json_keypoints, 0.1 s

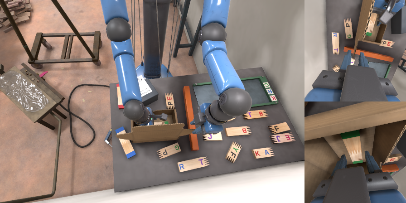R 622 8 902, -4 37 -93, -99 -11 0, 58. L 675 161 1066, 2 -19 -98, -99 -12 0, 26. Base. Camera 855 -21 1662, -43 2 -90, -3 100 3
{"right": {"points": [626.6, -36.4, 1012.8, 660.4, 12.4, 901.5, 582.9, 4.2, 901.6]}, "left": {"points": [671.7, 183.6, 1184.3, 651.7, 158.2, 1066.4, 697.4, 164.0, 1066.4]}, "base": [0.0, 0.0, 0.000]}

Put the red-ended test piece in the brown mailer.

{"right": {"points": [626.0, -36.9, 1055.4, 659.4, 12.3, 944.1, 582.0, 3.4, 944.2]}, "left": {"points": [671.3, 183.5, 1184.6, 651.3, 158.2, 1066.7, 697.0, 163.9, 1066.7]}, "base": [0.0, 0.1, -0.001]}
